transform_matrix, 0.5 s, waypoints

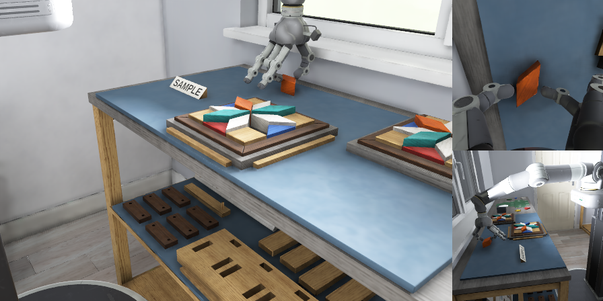R 779 -24 49, 0 0 -100, -100 8 0, 48, tips 0 -37 158, 30 122 159, 0 35 160, -30 124 157. Base. Camera -117 -844 375, 57 71 -42, 78 -63 0
matrix: -0.078 -0.997 0.004 0.779 -0.997 0.078 0.003 -0.024 -0.003 -0.004 -1.000 0.049; gripper: 0.048; thumb: 0.000 -0.037 0.158; index: 0.030 0.122 0.159; middle: 0.000 0.035 0.160; ring: -0.030 0.124 0.157
base: 0.000 0.000 0.000

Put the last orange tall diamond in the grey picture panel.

matrix: -0.078 -0.997 0.004 0.779 -0.997 0.078 0.003 -0.024 -0.004 -0.004 -1.000 0.050; gripper: 0.034; thumb: 0.000 -0.030 0.158; index: 0.030 0.124 0.157; middle: 0.000 0.026 0.160; ring: -0.030 0.125 0.157
